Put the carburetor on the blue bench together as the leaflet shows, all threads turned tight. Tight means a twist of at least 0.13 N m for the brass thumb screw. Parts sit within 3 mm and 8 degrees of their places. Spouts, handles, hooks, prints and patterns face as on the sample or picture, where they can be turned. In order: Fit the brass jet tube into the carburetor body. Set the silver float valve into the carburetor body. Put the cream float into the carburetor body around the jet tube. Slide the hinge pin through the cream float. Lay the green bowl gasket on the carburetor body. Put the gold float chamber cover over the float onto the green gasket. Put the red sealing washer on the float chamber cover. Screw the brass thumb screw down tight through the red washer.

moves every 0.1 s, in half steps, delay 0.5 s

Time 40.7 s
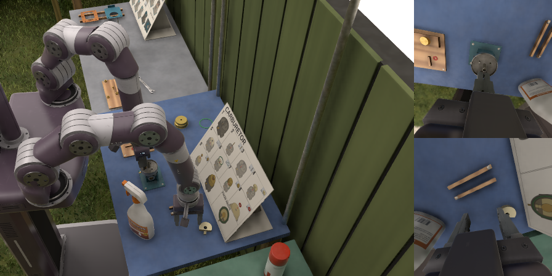C549 R498822430500600500600500507063e474700427 L457806479500600500531500405003e444680484

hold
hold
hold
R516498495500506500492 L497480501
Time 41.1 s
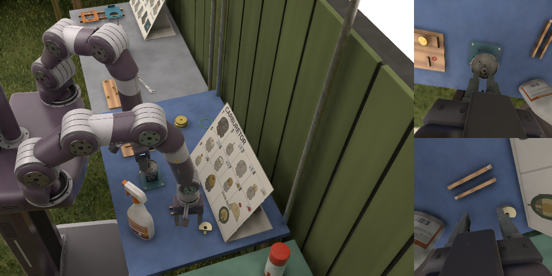C549 R498822430500600500600500507063e474700427 L457807479501600501531500405021e444681484

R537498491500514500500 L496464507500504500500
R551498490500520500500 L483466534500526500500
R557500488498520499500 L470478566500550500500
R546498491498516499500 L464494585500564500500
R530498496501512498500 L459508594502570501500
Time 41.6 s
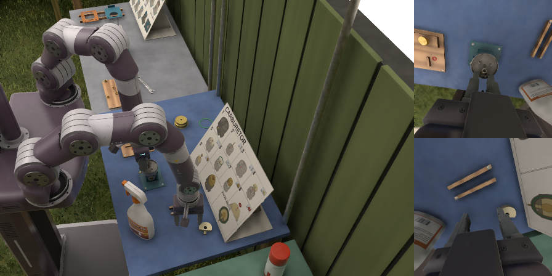C549 R499822430500600500600500507063e474700427 L457807479501600501531500405021e444681484

R513498498 L457518595502574501500
L457526595502574501500
L458532596504574500500
L458534598504574500500
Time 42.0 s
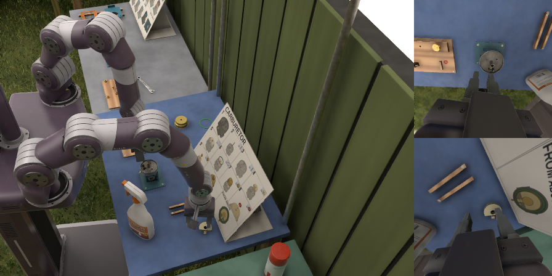C549 R510822427500600500600500493055e477705424 L453800488501600500506500400021e442674494

L458534596504572500500
L461536591504568500500
L468534574504560500500
L475530553504550500500
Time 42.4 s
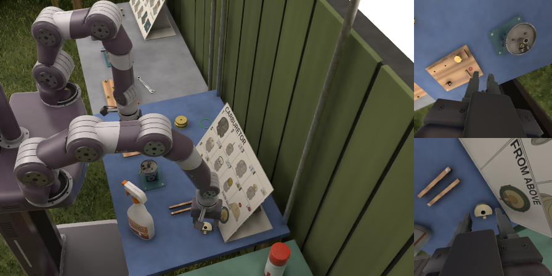C549 R513822426500600500599500489055e477705423 L444805508500600499453499412021e435680511

L485526531504534500500
L493520512504520500500
L498510504503510499500
hold
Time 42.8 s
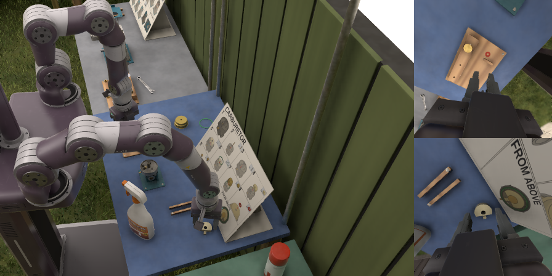C549 R513822426500600500599500489055e477705423 L436813527500600499415499447021e428688526

hold
L498500499
hold
hold
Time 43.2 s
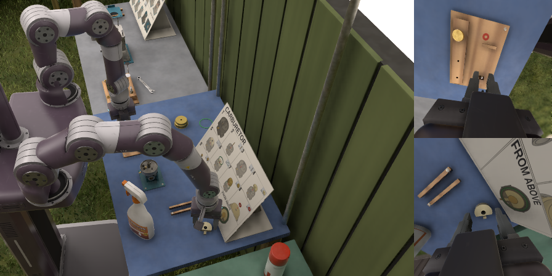C549 R513822426500600500599500489055e477705424 L433819533499600501405500467021e426692528

hold
R498510499
R500522500
R500524500
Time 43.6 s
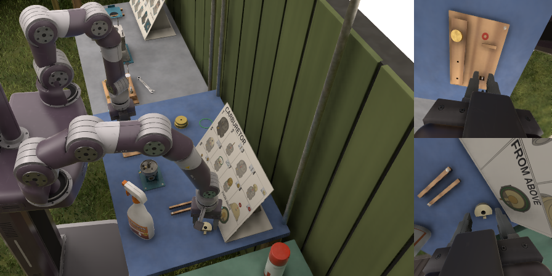C549 R513822426500600500599500489055e477705424 L434819533500600501405500468021e426692528

R498518499500500500485
R498510499
hold
hold
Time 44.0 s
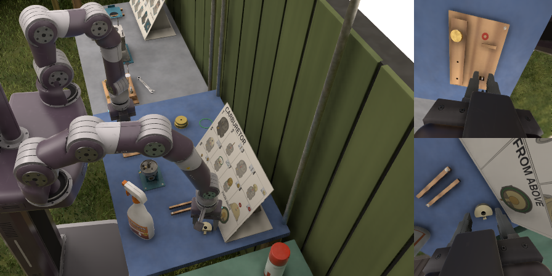C549 R513825426500600500599500489055e478708424 L434819533500600501405500468021e426692528

R497498501
R497484501498500499496
R497464501
R493438505500504500500
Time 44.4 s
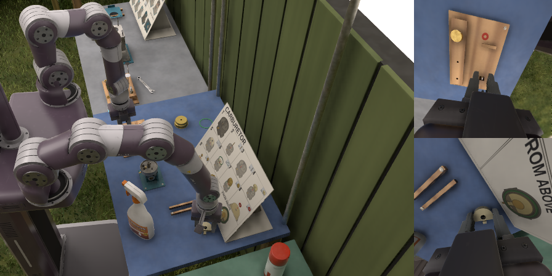C549 R513827426500600500599500489043e478710424 L434819533500600501405500468021e425692528

R482424515502510501500
R464434537499522502500
R443452558499534502500
R431466567501542503500
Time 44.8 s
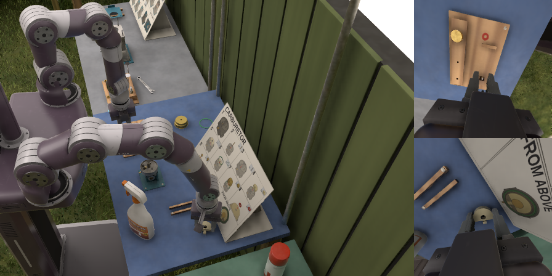C549 R513825427500600500599500489042e478709424 L434819533500600501405500468021e426692528

R429472571501544503500
R428476572501544503500
R428474572502542501500
R426474571502542501500
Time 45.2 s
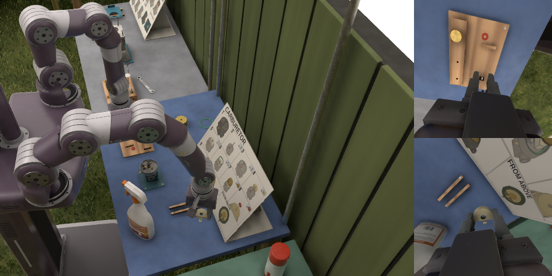C549 R506811434501600499597499474042e472693429 L434819533500600501405500468021e426692528

R427476570501544503500
R426478571501544503500
R428480572501544503500
R429482571502542501500 L498498499
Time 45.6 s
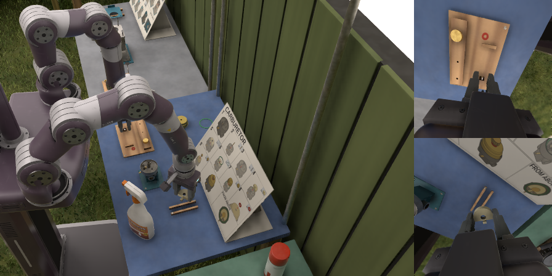C549 R491805450500600500583500444042e463685440 L434819533500600501405500468021e426692528

R431486567502542501500
R441494557501536503500
R453500543501530503500
R472508526502522501500
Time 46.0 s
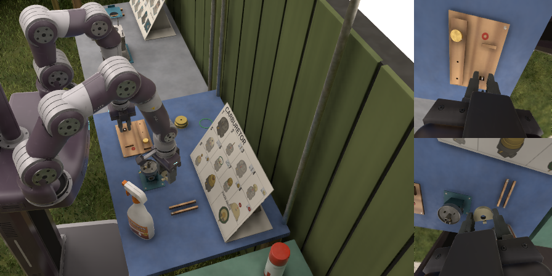C549 R477800465500600500561500421042e453679450 L434819533500600501405500468021e426692528

R488514509502514501500
R496510500
R498504499500502500500
hold
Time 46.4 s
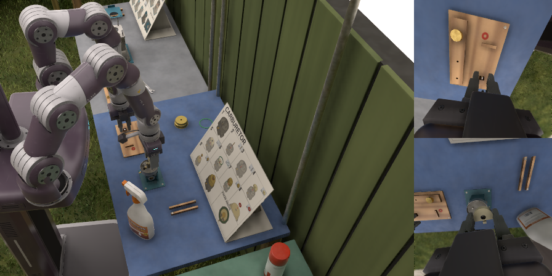C549 R465799478499600500538500407042e445678458 L433819533500600501405500468021e426692528

R498498499
hold
hold
hold
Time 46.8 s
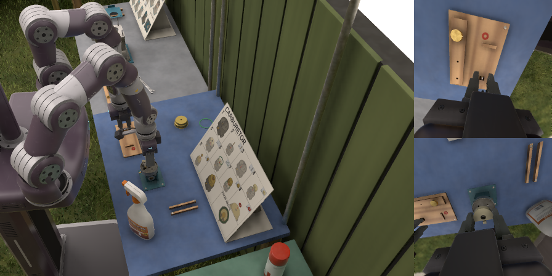C549 R463801479499600500532501405042e445680460 L434819533500600501405500468021e426692528

hold
hold
R497498496
hold
R499498497
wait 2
R499500497
R499504497501500498500 L498502499500502500500
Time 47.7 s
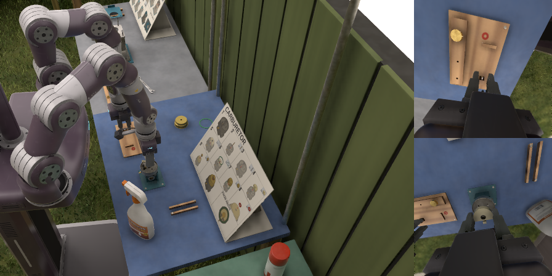C549 R463801479499600500532501405042e445680460 L434819533500600501405500468021e426692528

R499508497 L498506499
R497508496501502498500 L498508499
R497508496 L498508499499500502500
R499510497501504498500 L498508499
R499510497501506498500 L500508500
R498508499501506498500 L498506499
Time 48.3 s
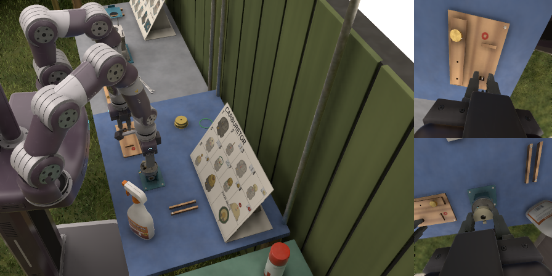C549 R463802479499600501532501405042e445680460 L434819533500600501405500469021e426693528

R498508499500504500500 L499506497
R499508497 L499506497
R499506497 L496506498
R498502499501496498500 L498504499
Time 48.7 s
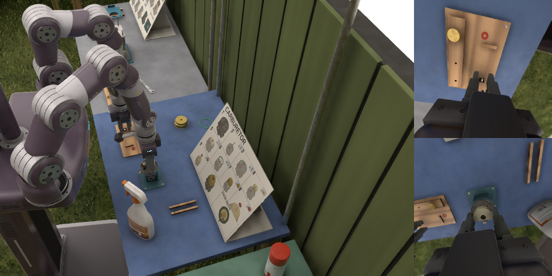C549 R463805479500600501529501404042e446682461 L433822533499600500405499469021e427695529

R498500499501490498500
R499500497500488500500
R499502497500488500500
R499502497500498500500
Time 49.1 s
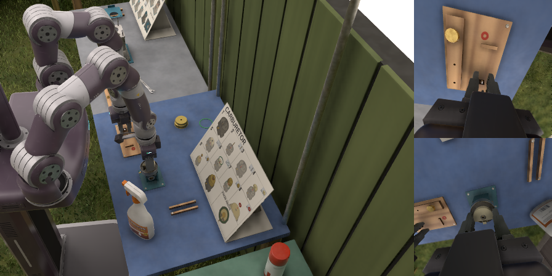C549 R463806479500600501527501404042e446683462 L433824533499600500405499469021e427697529

R499502497498506499500
R499502497500506500500
R499502497
R499502497
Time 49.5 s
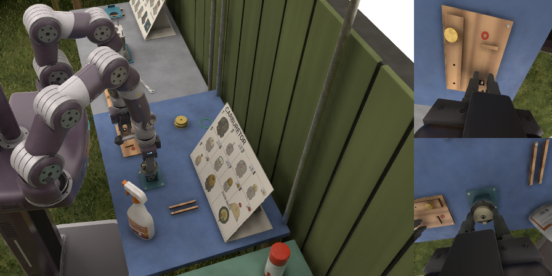C549 R463807479501600501534501406042e446684462 L433824533499600500405499469021e427697529

hold
hold
R499498497500500500511 L499498497500500500485
hold
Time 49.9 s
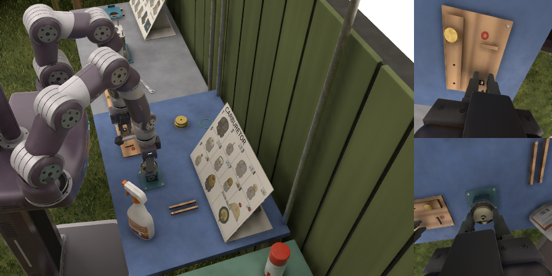C549 R463808479501600501531501405042e447684462 L433824533499600500405499469021e427697529

hold
L498498499
hold
hold
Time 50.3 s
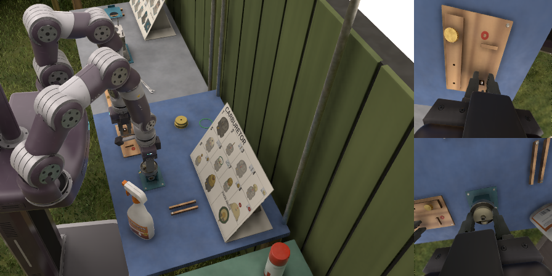C549 R463808479501600501531501405053e447685462 L433824533499600500405499469021e427697529

R498500499
hold
L499498497
hold
L497498496
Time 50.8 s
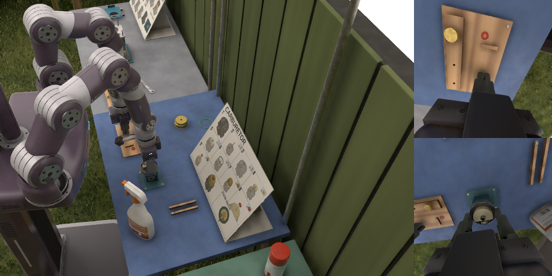C549 R463808478501600501531501405053e447684462 L433824533499600500405499469004e427697529

hold
L499498497
hold
hold
hold
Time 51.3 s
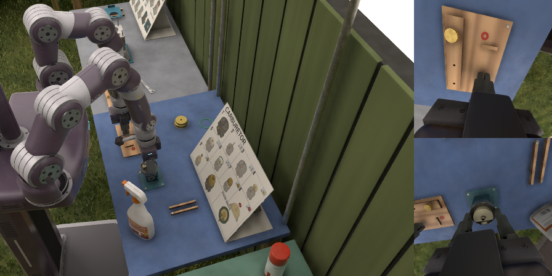C549 R463808479501600501531501405053e447685462 L433824533499600500405499469004e427697529

hold
L498498499501500498500
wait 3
R499480497 L504498484
R503464495 L509496471
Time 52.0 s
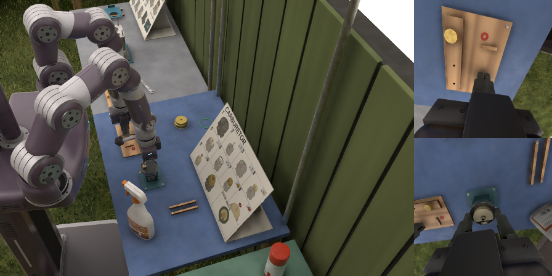C549 R463808479501600501531501405053e447685462 L433824533499600500405499469004e426697529

R520460477500496500500 L509486466
R544466458500492500500 L509470466
R561480443500488500500 L512448466
R571494434498486499500 L514434458498502499500
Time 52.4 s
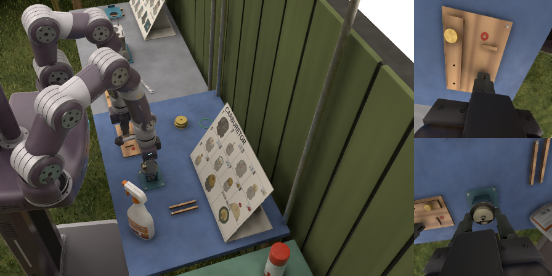C549 R463808479500600501531501405053e447685462 L434824533500600500405500469004e426697528

R575500430498486499500 L523440437498506499500
R576500428498486499500 L532456417499506502500
R576498428498486499500 L535464407499506502500
R576500428498486499500 L536466406498508499500
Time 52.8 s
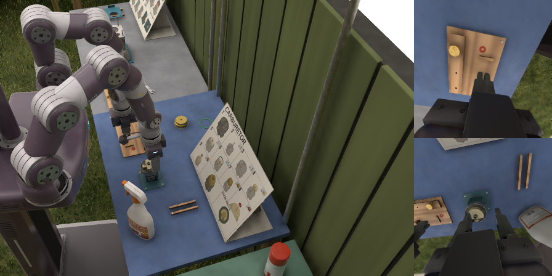C549 R470800473501600502535501406053e448679456 L436819526500600501405500469004e428694523

R574500431498486499500 L534470405496508498500
R568500435498486499500 L535476403497506501500
R559500443498488499500 L538484402497506501500
R547500455498490499500 L538490402498508499500e519498428
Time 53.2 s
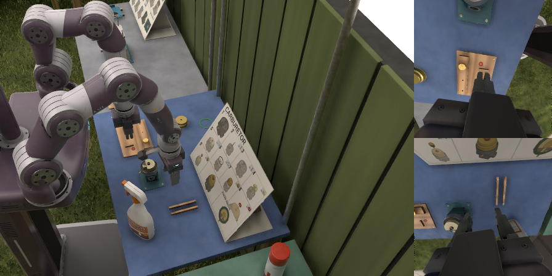C549 R488800456500600501546501411053e459681442 L443807510500600502404500473004e434680509

R533498470498494499500 L536496406498508499500e495508443
R518496485498496499500 L534498398496508500500
R507498492 L520516422496508500500
L516532454498506499500
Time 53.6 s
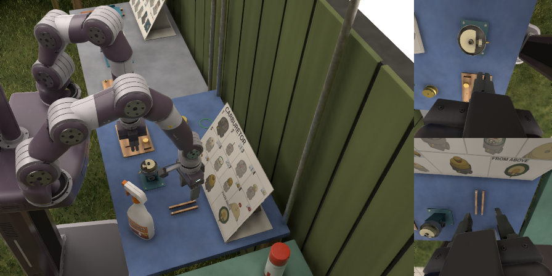C549 R503800442500600501555501416053e466684433 L451801489500600502403500477004e442675491

L510532478
R499498502 L503524495
L498512499
hold
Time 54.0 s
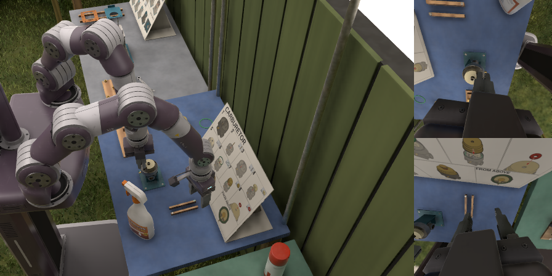C549 R508800437500600500558500418053e468686430 L458802471500600501401500483004e442678480

hold
hold
hold
hold
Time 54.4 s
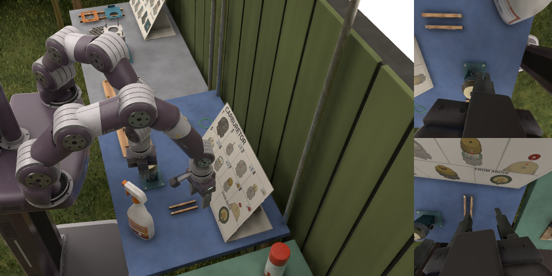C549 R508800437500600500557500418053e468686430 L460808468500600501401501484004e444683477

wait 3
R498498504 L498498504
hold
hold
R497498501
hold
L499500502
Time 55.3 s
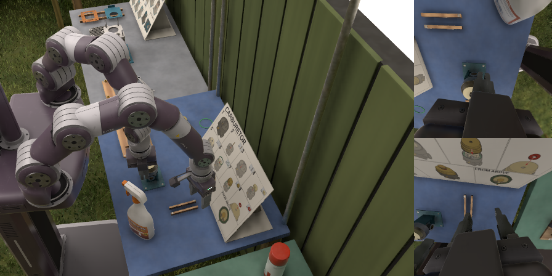C549 R508800438500600500557500418053e468687430 L459808468501600500401501484004e444683477

L498502504502502501500
L497504505
L497504510503502499500
L497502510503502499500
L497500510
L498498512
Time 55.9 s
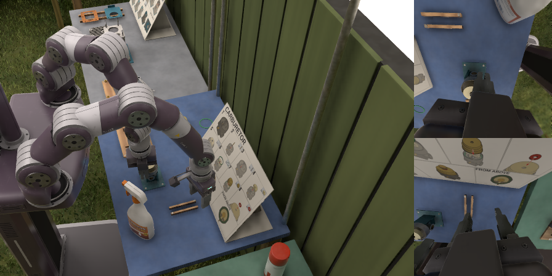C549 R508800438500600500557500418053e468686430 L460808468500600501401501484004e444683477

L497498510500498500500
L498498508500496500500
L499500506500494500500
L498500504500492500500
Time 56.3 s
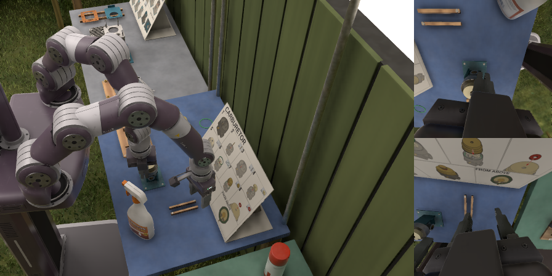C549 R508800438500600500557500418053e468686430 L459809470500600502401501486004e445684477

L498498504500492500500
L499498506500494500500
L498498508500496500500
L497500510500496500500
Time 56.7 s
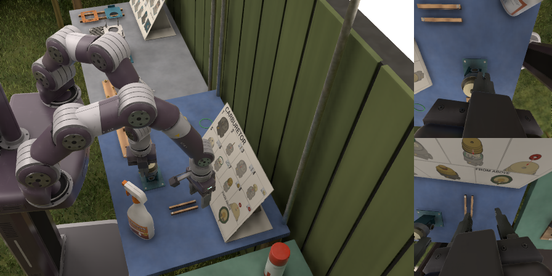C549 R508800438500600500557500418053e468686430 L459809472500600502401500484004e445684478

hold
hold
hold
L498498504500500500500
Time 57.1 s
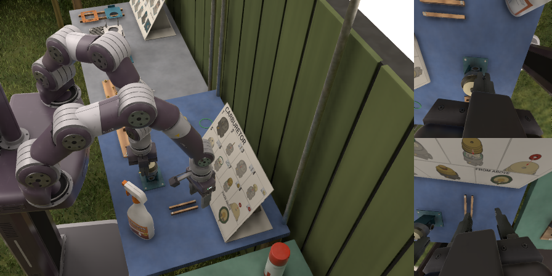C549 R508800438500600500557500418053e468686430 L459809472500600502402500479004e445683479

hold
hold
hold
L498498504500500500505
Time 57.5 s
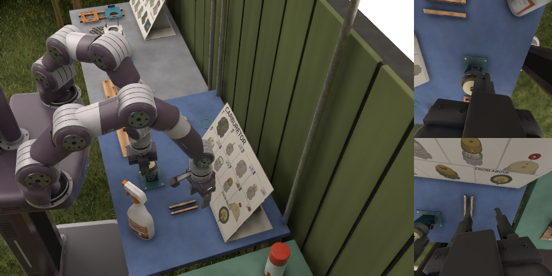C549 R508800438500600500557500418053e468687430 L459809473500600502403500478004e445683479

hold
L501498503
hold
L502498501
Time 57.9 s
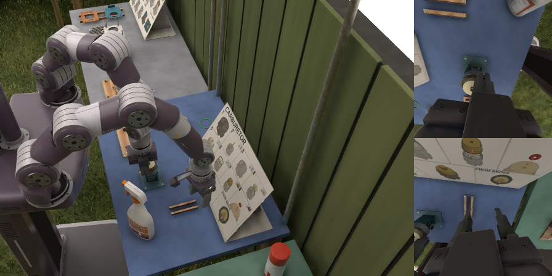C549 R508800438500600500557500418053e468686430 L459809473500600502403500478004e445683479

L503498499
L504498497501500498500
hold
hold
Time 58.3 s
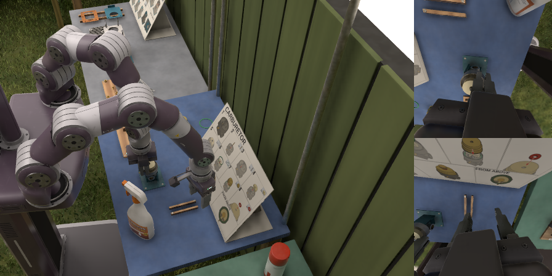C549 R508800438500600500557500418053e468687430 L459809473499600502403500478007e446683479

hold
L505498491
L507498488
L507498488
hold
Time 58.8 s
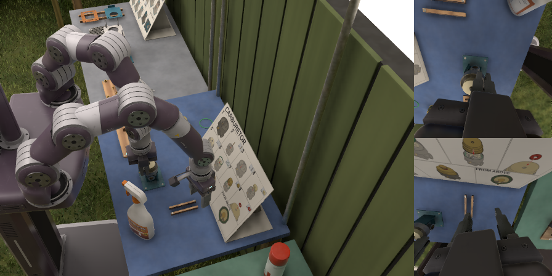C549 R508800438500600500557500418053e468687430 L459809473500600502403500477007e445684479

hold
hold
hold
hold
hold
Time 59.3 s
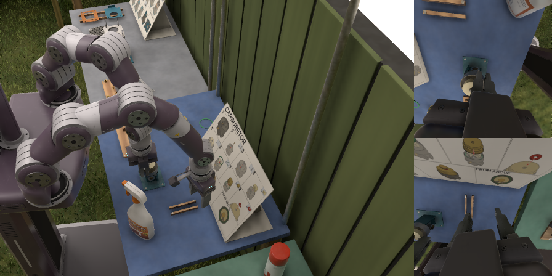C549 R508800438500600500557500418053e468687430 L459809471500600503403500477007e445684478

L499500497498492499500
L496500495496482498500
L495500497496486498500
hold
hold
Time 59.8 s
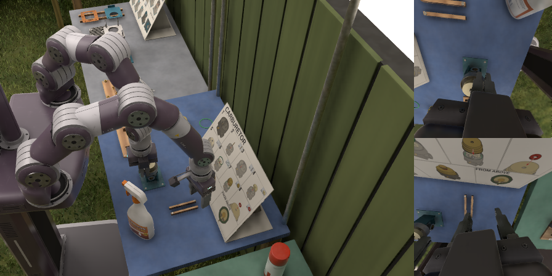C549 R508800438500600500557500418053e468687430 L459809471500600502403500477007e445684478

L496498503
L495498504
L497498505
L498498504
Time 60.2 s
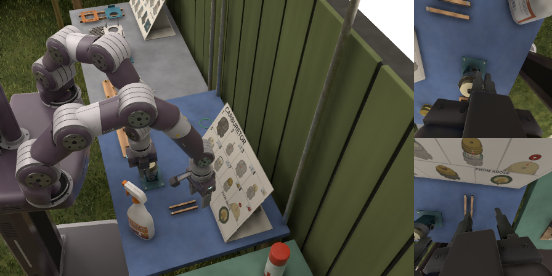C549 R508800438500600500557500418053e468686430 L459809471500600501405500469008e445684478

L498496504
L498494504
L498494504
L498496504
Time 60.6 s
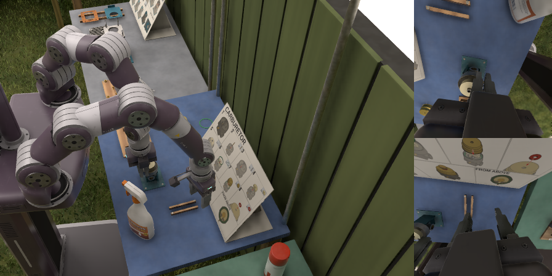C549 R508800438500600500557500418053e468686430 L459809471500600500405500469008e445683479

L495496504
hold
hold
L497500501
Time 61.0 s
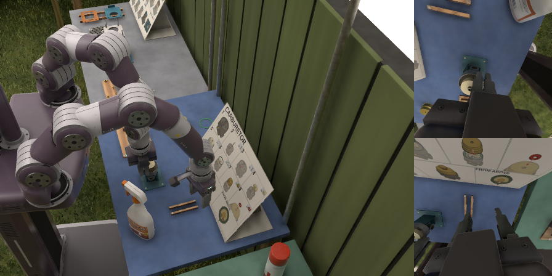C549 R508800438500600500557500418053e468686430 L459808472500600500405500469008e445683479

L498500499
L501498498
hold
hold
hold
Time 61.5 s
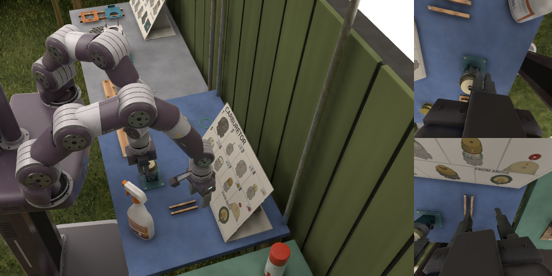C549 R508800438500600500557500418053e468686430 L459808472501600500405501469008e445682479

L497484496
L498470495500498500500
L512462516500488500500
L530462544499476502500
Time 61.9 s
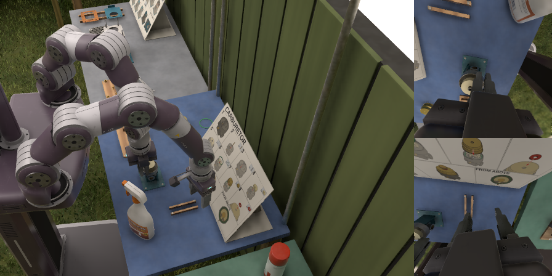C549 R508800438500600500557500418053e468686430 L459808472500600500405500469008e445683479

L546478569499466502500
L555496583500458500500
L558504589501456498500
L558506589501456498540
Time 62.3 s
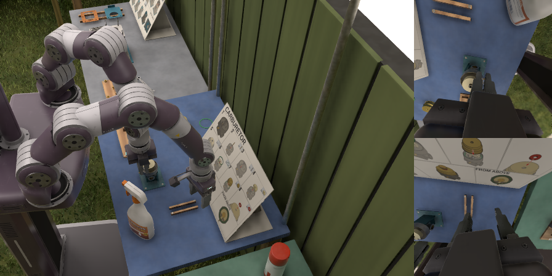C549 R508800438500600500557500418053e468686430 L459804471500600501405500467008e443680479

L558510589503456499540
L558514589503456499540
L558518589501456498523
L557520586501456498500
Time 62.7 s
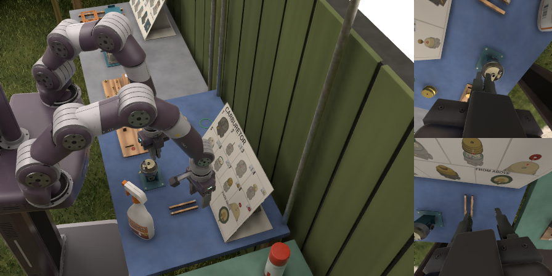C549 R508800438500600500557500418053e468686430 L471800488499600499420499440008e448678495

L557522586501456498500
L557522586503456499500
L558522589503456499500
L556522588501456498500
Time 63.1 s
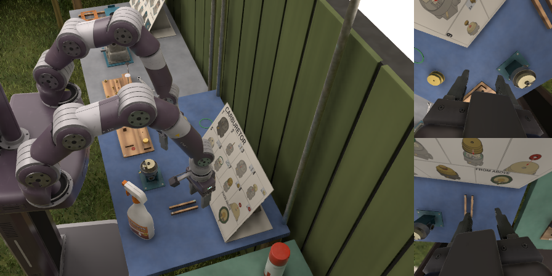C549 R508800438500600500557500418053e468686430 L484803507499600499443499418071e455683508

L556522586501456498500
L557522584501456498500
L552526579501458498500
L546530569501460498500
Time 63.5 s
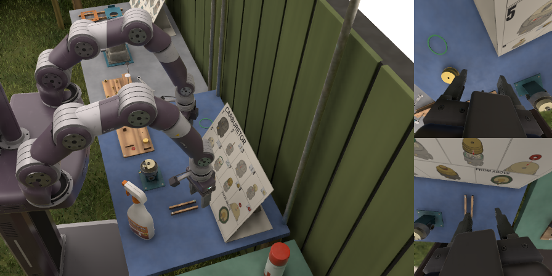C549 R508800438500600500557500418053e467686430 L497808525499600500473499404071e460692520

L532540550503464499500
L517546528504468497500
L508540511502476496500
L502526501501486498500
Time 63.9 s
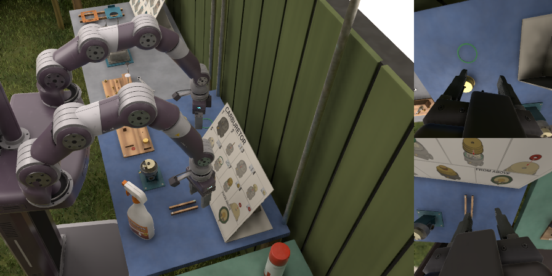C549 R508800438500600500557500418053e467686430 L509813543499600499505499400071e464705530

L498512499
L498504499
hold
hold
